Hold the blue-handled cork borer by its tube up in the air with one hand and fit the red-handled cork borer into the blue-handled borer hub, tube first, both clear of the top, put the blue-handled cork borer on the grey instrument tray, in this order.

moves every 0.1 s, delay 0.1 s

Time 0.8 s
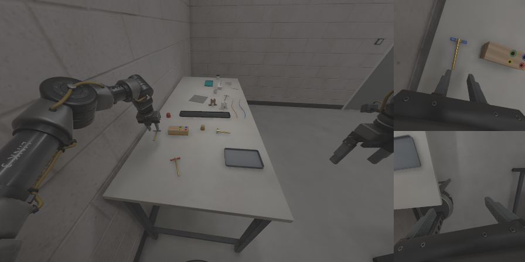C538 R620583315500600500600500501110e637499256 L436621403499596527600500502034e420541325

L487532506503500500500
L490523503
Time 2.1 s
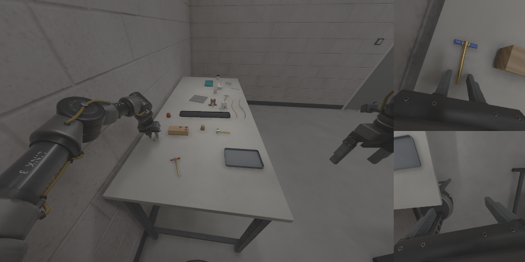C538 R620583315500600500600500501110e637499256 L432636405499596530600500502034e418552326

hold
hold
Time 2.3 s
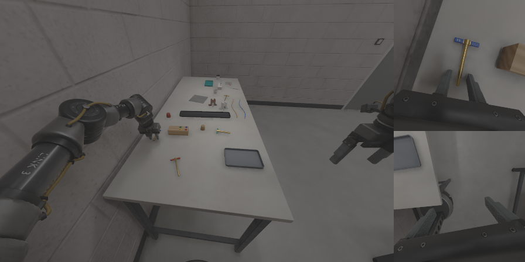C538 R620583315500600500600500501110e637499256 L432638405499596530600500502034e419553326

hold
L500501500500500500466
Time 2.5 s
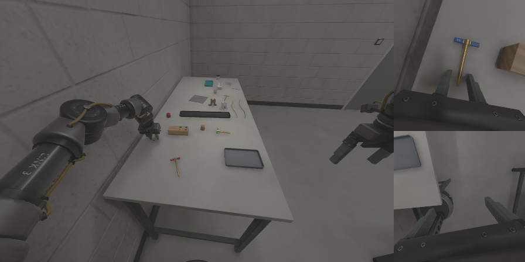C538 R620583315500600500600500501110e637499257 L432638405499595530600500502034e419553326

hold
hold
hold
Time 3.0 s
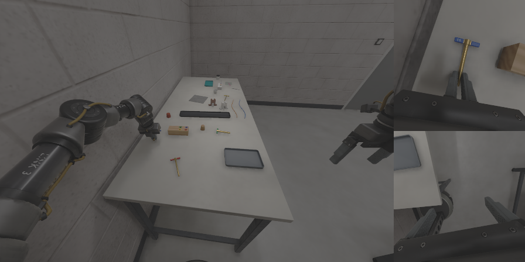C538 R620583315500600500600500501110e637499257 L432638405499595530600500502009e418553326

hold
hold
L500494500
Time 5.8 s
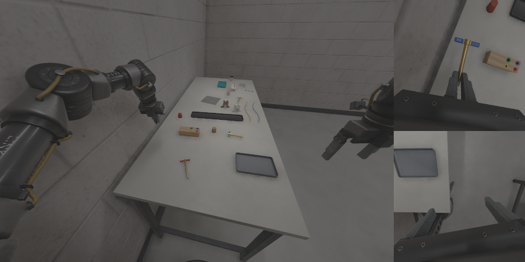C538 R616583320500600500600500504110e634497261 L446603402501596530600500495009e424531323

L526500499500504500500 B507500521
R501499498 L527499499500504500500 B506500519
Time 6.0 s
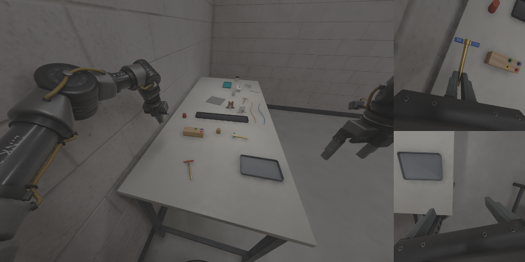C538 R616583320500600500600500505110e634497260 L450604401502596529600500493009e426531324

R503500496 L526499500500504500500 B505500516
R504500494500501500500 L524499500500504500500 B505500513
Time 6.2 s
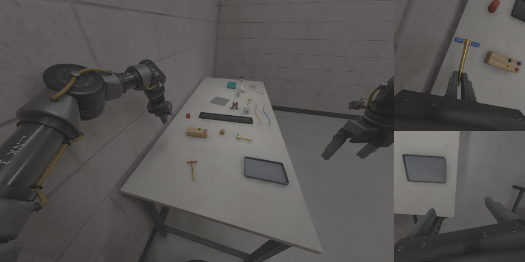C538 R616583320500600500600500505110e634497260 L456603401503596529600500490009e430531324

R505500494500502500500 L521500501500503500500 B504500510
R505500494 L517500502500502500500 B502500506
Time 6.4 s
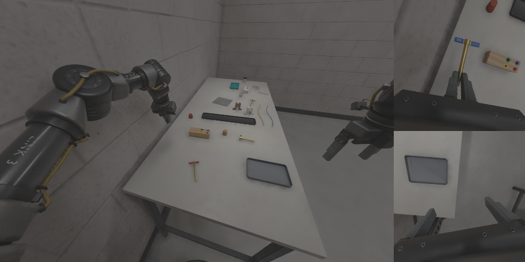C538 R617583318500600500600500503110e634498260 L461603402503596529599500487009e435532324

R506500493500502500500 L514500502500502500500
R506499492 L512499501501502500500
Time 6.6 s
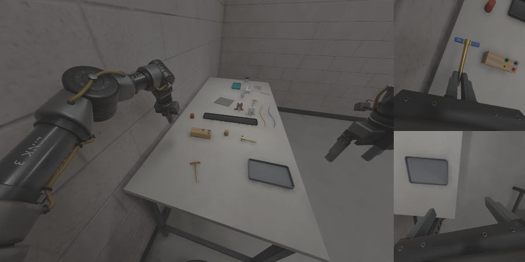C538 R619583317500600500600500502110e636498258 L464604402504596529599500486009e439533324

R505499493 L509499500
R503500496500501500500 L506500501500501500500
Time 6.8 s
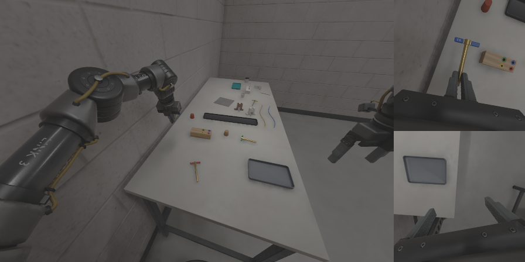C538 R620583316500600500600500501110e636499258 L466603403504596529599500485009e440533325

hold
hold
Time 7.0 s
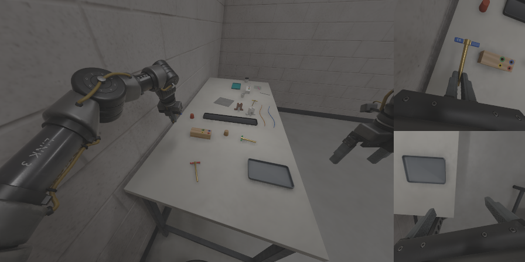C538 R620583315500600500600500501110e636499257 L467603403504596529599500484009e441533325

hold
R499499499
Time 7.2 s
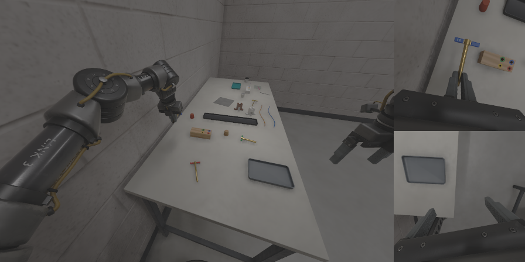C538 R620583315500600500600500501110e637499256 L467604403504596529599500484009e442533324

hold
hold
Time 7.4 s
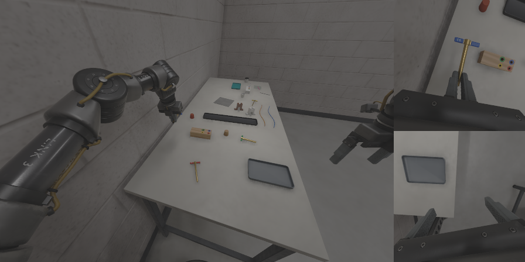C538 R620583315500600500600500501110e637499257 L467604403504596529599500484009e442533324

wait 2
R501501499501500501500
R502502498501500502500
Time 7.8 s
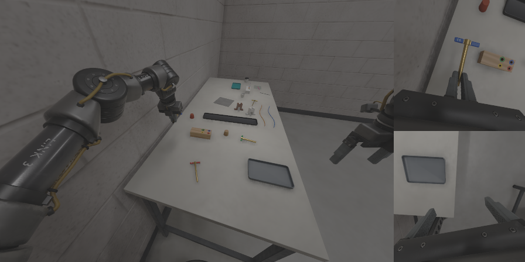C538 R620583315500600500600500501110e637499256 L467604403504596529599500484009e442533324

R504503497502500504500
R505505496502499506500e511510487
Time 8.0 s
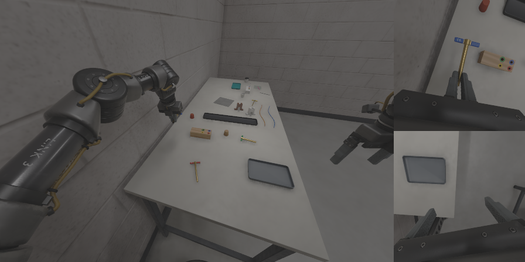C538 R621583315498600501600502501110e639501254 L467604403504596529599500484009e442533324

R505507496503499507500e513513484
R505509496504498509500e516518482
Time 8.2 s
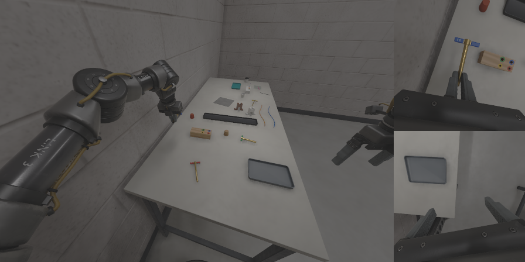C538 R622584314493600502600507502110e641503251 L467604403504596529599500484009e442533324

R504511496506498510500e519524479
R502514497507497512500e520529479
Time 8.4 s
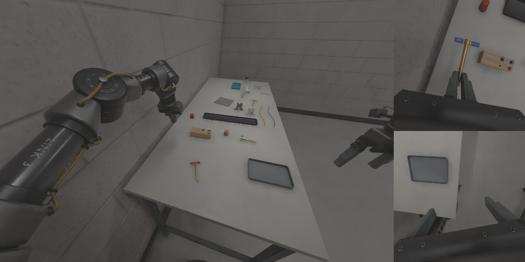C538 R622586313489599505599511503110e643505249 L467604403504596529599500484009e442533324

R499517498507496513500e520534480
R494519500508495515500e520540482
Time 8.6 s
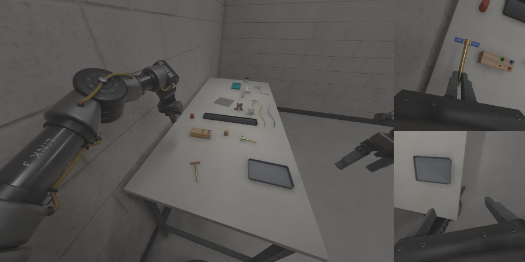C538 R623590313478597510597522506110e649515243 L467604403504596529599500484009e442534325

R489521504509493516500e520546484
R483523507511491516500e518551488
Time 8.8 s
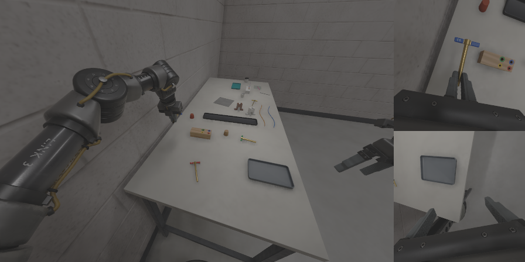C538 R621593313467593514594532512110e653524240 L467604403504596529599500484009e442533324

R475524511512490517500
R466522515513488518500e513559500
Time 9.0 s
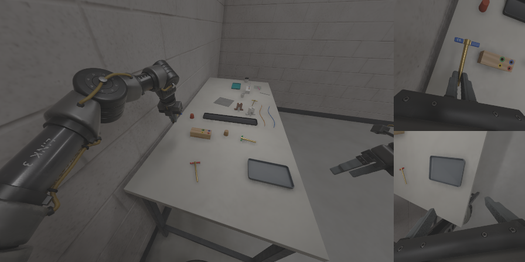C538 R618598315455587519589541521110e657535238 L467603403504596529599500484009e442533324

R458520519515486518500e507561509
R449517523516484518500
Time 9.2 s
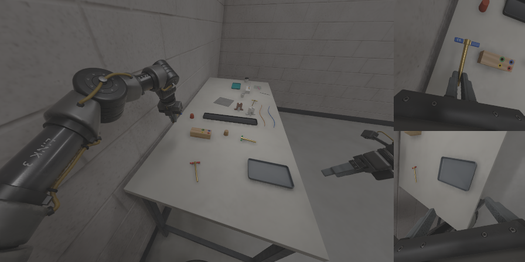C538 R612602317446581522583548529110e658541239 L467603403504596529599500484009e442533325

R439512526518482518500e499560528
R431506527519480518500e492556536
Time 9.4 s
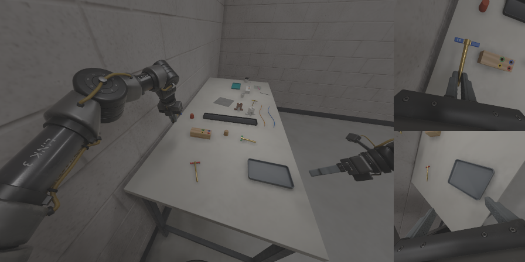C538 R602605321433571523572553544110e658554242 L467603403504596529599500484009e442533325

R427500527520478516500e486549545
R424499523520476513500e480543553
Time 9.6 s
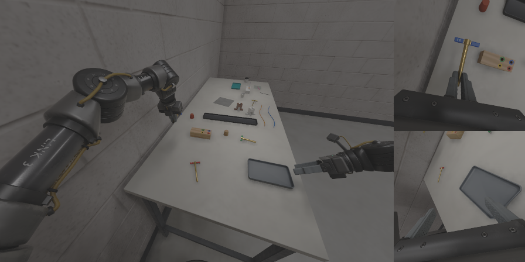C538 R589607327422559522558555560110e657566249 L467604403504596529599501485009e442533324

R426501518521474509500e475533558
R428502514522472505500e470522561
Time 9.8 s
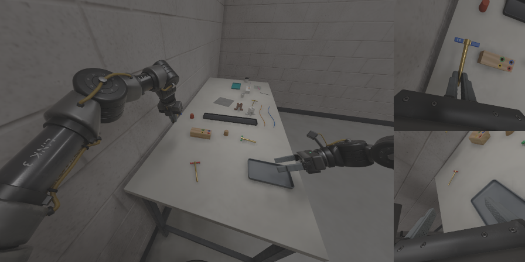C538 R569607333412546513536548580110e650579266 L467603403504596529599500485009e442533324

R430503510523471502500e465511564
R431502507524470500500e461500565
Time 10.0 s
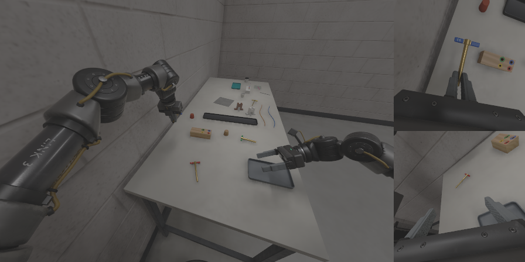C538 R554607335409542501517535592110e643581279 L467603403504596529599501485009e442533324

R434501503524470499500e458490563
R437499499524469497500e454481561
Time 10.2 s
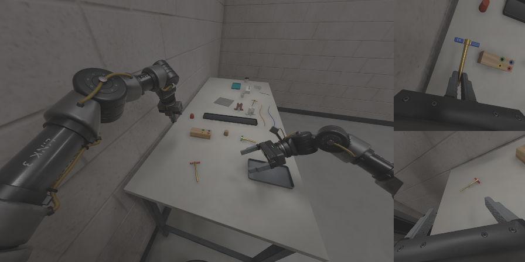C538 R544608336410542492502523597110e639581286 L467604403504596529599500485009e442533324

R443499497525469495500e451472557
R449500495525469494500e450464550
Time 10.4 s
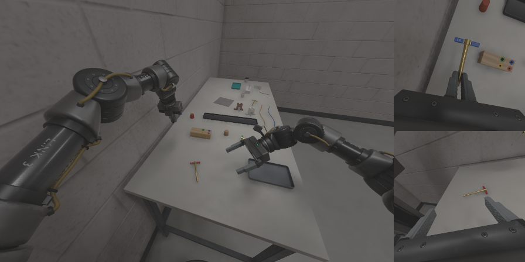C538 R531608336413546480480506598110e630578298 L467604403504596529599500485009e442533324

R458501495524470493500e450457544
R466502496524470491500e448454538
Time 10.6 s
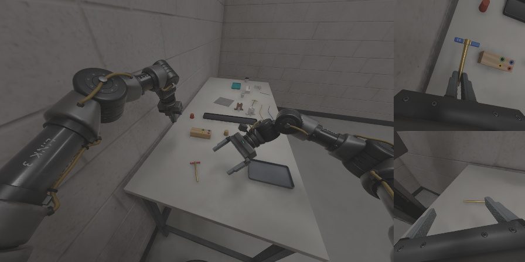C538 R518608335423555468454487588110e614566313 L467604403504596529599500485009e442533324

R474501500524471490500e448451530
R482501503523472489500e448449522
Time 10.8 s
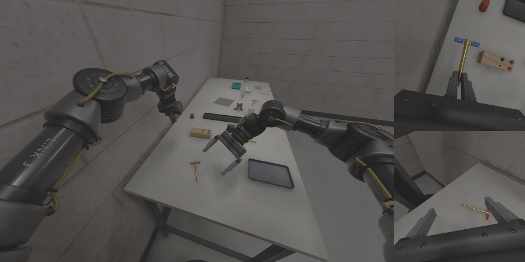C538 R511609334434566463435477573110e603557320 L467604403504596529599500485009e442533324

R489500505521473488500e451449516
R495499508520475487500e453448509
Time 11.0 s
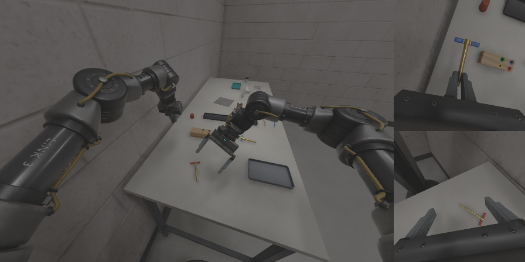C538 R508609335447576462421472554110e593546323 L467604403504596529599500484009e442533324

R499496511519478487500e456450503
R503494514517480487500e459456499
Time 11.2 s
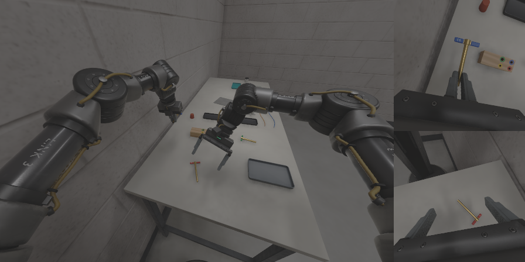C538 R507609337461585466410473536110e584536324 L467604403504596529599500485009e442533324

R506492514515481487500e461461496
R508490515514483488500e465464493
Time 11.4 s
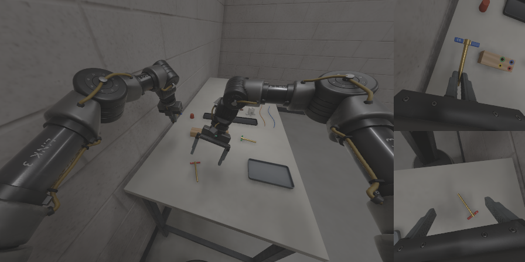C538 R508608340473592471404478520110e576528324 L467604403504596529599500485009e442533324

R508489515512486489500e470468491
R509488514510488490500e473473491
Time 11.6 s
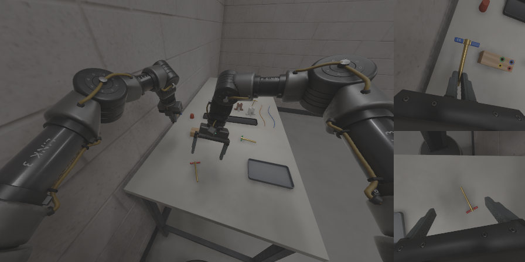C538 R510605343484596478401485506110e570521322 L467604403504596529599500484009e442533324

R508489512508490491500e477478491
R507490510507492492500e482482492
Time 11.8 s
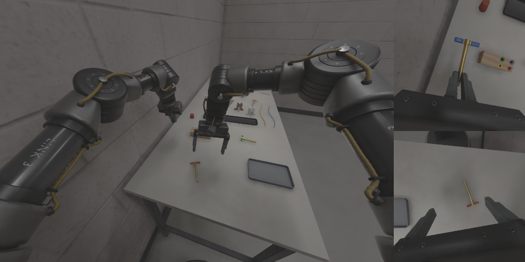C538 R512603346492598483400492498110e565516320 L467603403504596529599500485009e442533324

R505492508506494494500e486486493
R504494506504496496500
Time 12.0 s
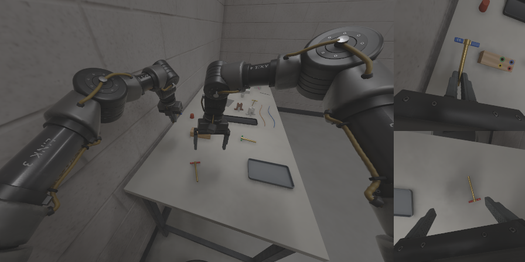C538 R513601348498599487400497492110e562513319 L467603403504596529599500484009e442533324

R502497503
hold
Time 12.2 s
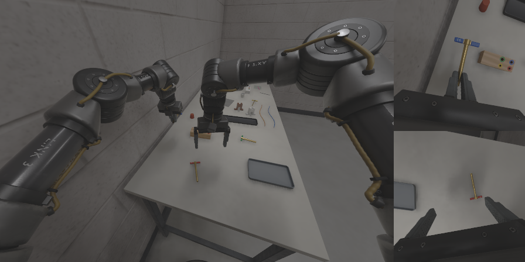C538 R514600349500599490401499490110e561513318 L467603403504596529599500485009e442533324

hold
R495505503500500500460
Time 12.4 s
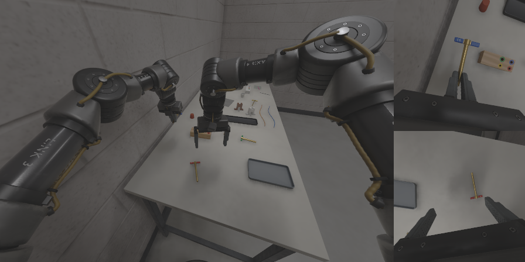C538 R514600349501599490401500489110e561512318 L467603403504596529599500484009e442533324

R488511506
R478521510
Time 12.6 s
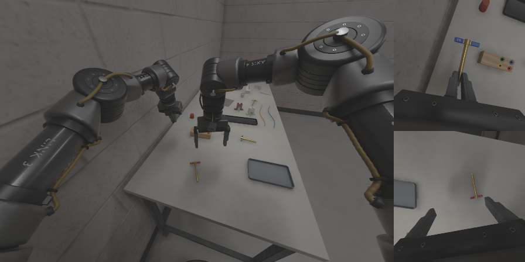C538 R512601350501599490401500489110e558514319 L467603403504596529599500484009e442533324

R470530515
R467537516
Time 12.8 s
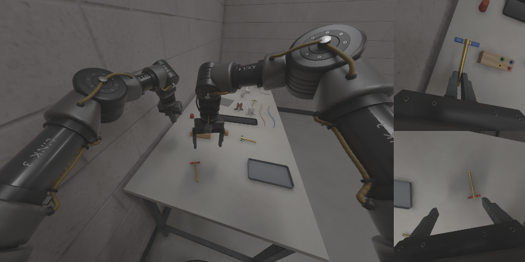C538 R509604352501599490401500489090e555516320 L467603403504596529599501485009e442533325

R470541515501500499500
R479544510
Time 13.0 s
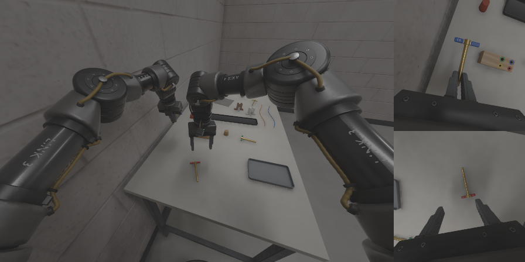C538 R503611355501599489401500489070e547523321 L467603403504596529599500485009e442533324

R488545506
R496536503
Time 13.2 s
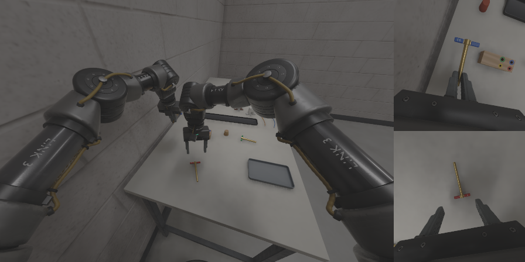C538 R498620357502599490401501489070e539530321 L467603403504596529599500484009e442533324

R500525501
R500512500
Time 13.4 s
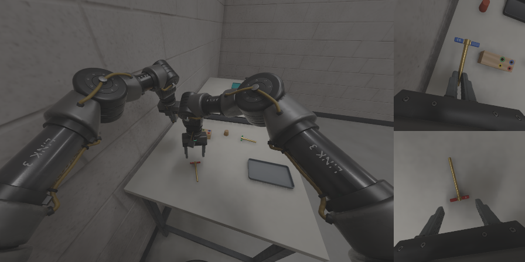C538 R496628358502599490401501489070e537536322 L467603403504596529599500484009e442533324

R500504499
hold
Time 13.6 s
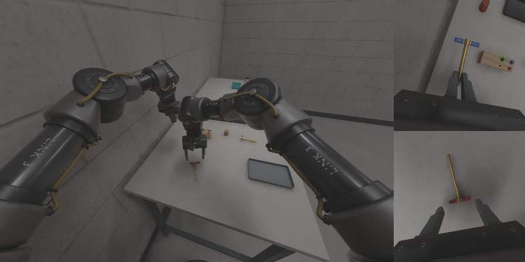C538 R496632358502599490401501489070e537538323 L467603403504596529599500484009e442533324

hold
hold
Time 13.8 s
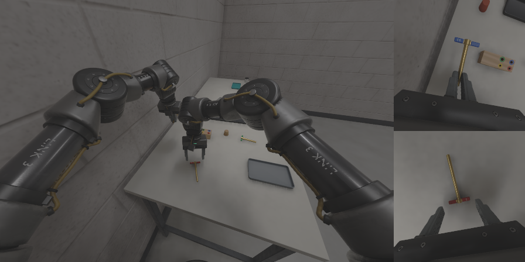C538 R496632358502600490401501489070e537538323 L467603403504596529599500484009e442533324

R500504500
R500509500
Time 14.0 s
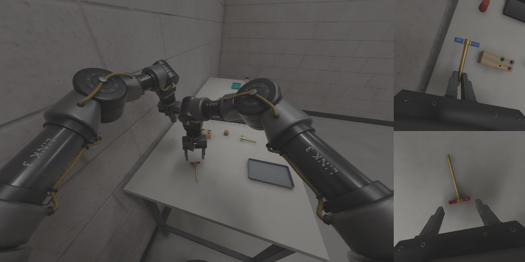C538 R496632358502600490401501489070e537538323 L467603403504596529599500484009e442533324

R500514499500500501500
R500515499
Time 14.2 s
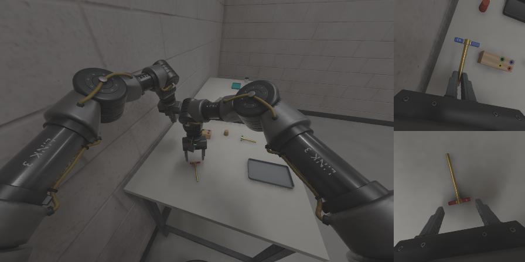C538 R496635358501600490401500489070e538541323 L467603403504596529599500484009e442533324

R500512499
R500507500e499510501
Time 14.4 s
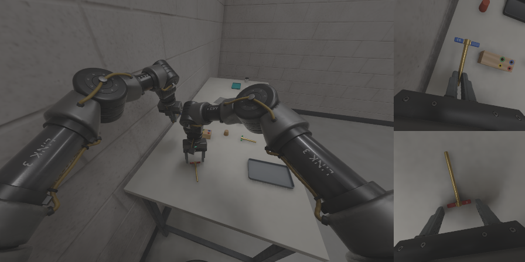C538 R496638358501600490401500489070e538542324 L467603403504596529599500484009e442533324

hold
hold
